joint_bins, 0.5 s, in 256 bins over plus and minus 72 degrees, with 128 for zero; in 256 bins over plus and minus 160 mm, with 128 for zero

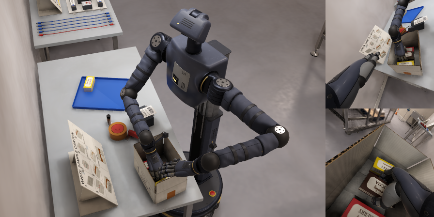R joints 41 4 -80 84 50 -61 -6, 355 153 78, -13 -12 -98, 15 98 -14, 50, tips 15 14 124, 21 79 125, 5 79 125, -13 78 122, -28 76 109. L joints 98 96 -100 111 117 -63 -51, 401 391 341, 0 0 -100, -50 87 0, 30, tips 55 -104 74, 27 -144 97, 4 -153 102, -17 -144 98, -40 -122 85. Torso joints 828. Base. Camera 1007 1023 1648, -43 -56 -71, -81 59 2

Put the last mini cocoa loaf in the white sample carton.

128 126 128 126 128 128 128 92 128 126 128 128 129 128 129 129 128 128 128 128 129 128 128 128 128 128 128 128 128 128 79 128 128 128 128 128 128 128 128 128 128 128 128 128 128 128 128 128 128 128
